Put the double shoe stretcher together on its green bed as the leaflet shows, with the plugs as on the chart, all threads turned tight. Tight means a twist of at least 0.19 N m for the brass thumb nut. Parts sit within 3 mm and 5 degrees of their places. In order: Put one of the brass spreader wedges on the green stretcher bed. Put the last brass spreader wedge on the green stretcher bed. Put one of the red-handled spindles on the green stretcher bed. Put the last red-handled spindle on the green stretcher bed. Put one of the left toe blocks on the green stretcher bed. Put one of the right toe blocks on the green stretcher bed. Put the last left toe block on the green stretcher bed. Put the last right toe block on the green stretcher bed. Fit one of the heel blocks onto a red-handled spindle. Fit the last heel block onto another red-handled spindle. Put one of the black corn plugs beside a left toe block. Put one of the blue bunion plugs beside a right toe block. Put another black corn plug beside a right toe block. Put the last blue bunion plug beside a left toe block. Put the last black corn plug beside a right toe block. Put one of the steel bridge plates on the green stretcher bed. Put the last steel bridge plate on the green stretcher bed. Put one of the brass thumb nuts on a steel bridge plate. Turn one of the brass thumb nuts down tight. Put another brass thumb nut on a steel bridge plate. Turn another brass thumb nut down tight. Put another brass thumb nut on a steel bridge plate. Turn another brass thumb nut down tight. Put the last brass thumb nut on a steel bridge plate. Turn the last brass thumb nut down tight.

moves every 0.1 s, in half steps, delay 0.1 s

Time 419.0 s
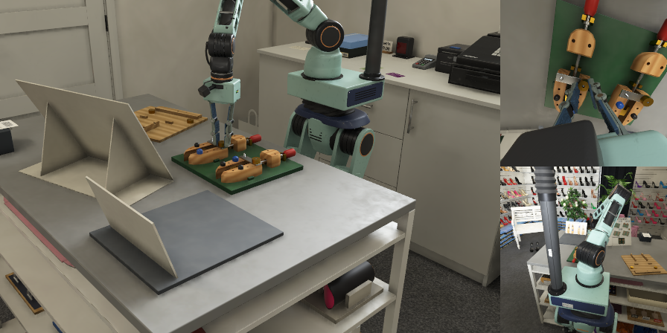C524 R479639626499600501594502466023e500518694

R499500502499574502500
R500500500499602502500
R502500501499610502500
R502500501499608502500
R502500501499608502500
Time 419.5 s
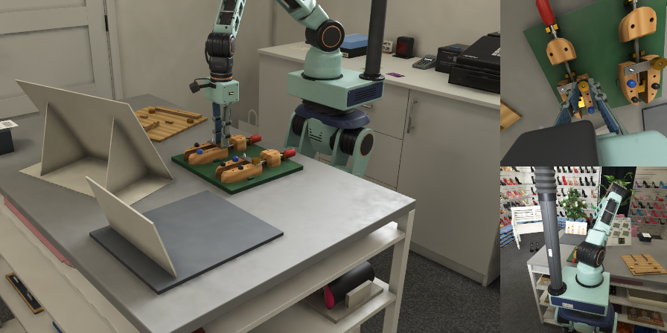C524 R479639626499600500552501415023e504515690

R503500499500610500500
R503500499500608500500
R503500499499610502500
R504500498499610502500
R502500497499610502500
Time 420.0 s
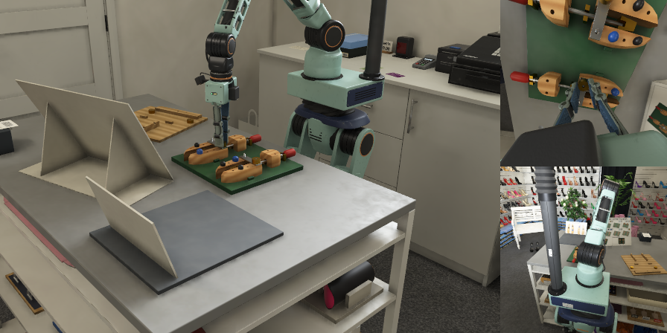C524 R479639626499600500453500412023e512511684

R502500497500608500500
R502500497499610502500
R502500497499608502500
R502500497499608502500
R502500497499608502500
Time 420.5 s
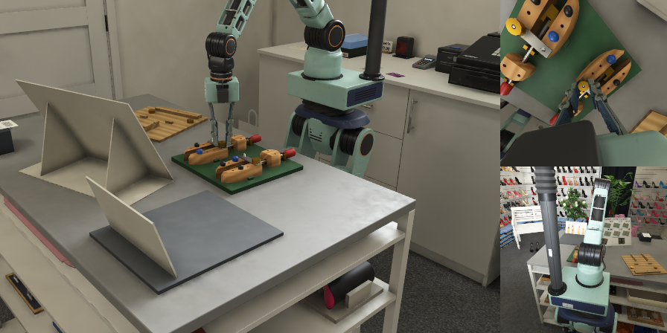C524 R479639627499600501400499496023e519509677

R502502497499610502500
R501502496499608502500
R501502496499610502500
R501502496501610503500
R501502496501610503500
